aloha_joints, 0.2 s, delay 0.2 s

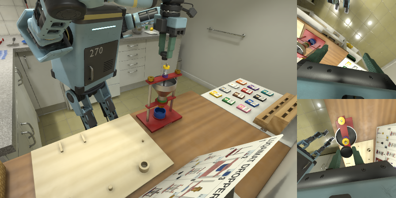R joints 133 19 -102 71 -63 97 -15, 523 -117 323, 0 0 -100, 91 -42 0, 34. L joints 121 40 -71 105 113 -115 73, 389 190 349, 0 0 -100, 0 100 0, 110. Torso joints 493. Base. Camera 730 -638 488, -37 74 -56, 87 49 6
[2.113, 0.697, -1.232, 1.839, 1.973, -2.004, 1.275, 1.00, 2.316, 0.338, -1.778, 1.244, -1.107, 1.696, -0.256, 0.31, 0.493, 0.000, 0.000, 0.000]

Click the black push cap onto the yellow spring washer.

[2.112, 0.698, -1.232, 1.839, 1.973, -2.004, 1.275, 1.00, 2.308, 0.325, -1.779, 1.232, -1.111, 1.691, -0.257, 0.21, 0.493, 0.000, 0.000, 0.000]
